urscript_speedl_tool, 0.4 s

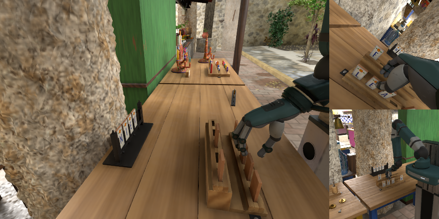R 207 279 334, -10 99 -4, -97 -9 20, 24, tips 15 27 124, 21 66 126, 4 66 125. Base. Camera 387, -2 43 90, 100 4 0

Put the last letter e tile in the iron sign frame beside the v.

speedl(in_tool([0.003, -0.002, 0.058, 0.00, 0.00, -0.01]), a=5)
rq_move(223)
set_thumb([0.000, 0.005, 0.000])
set_index([0.000, -0.017, 0.000])
set_middle([0.000, -0.015, 0.000])
set_base([0.000, 0.000, 0.000])
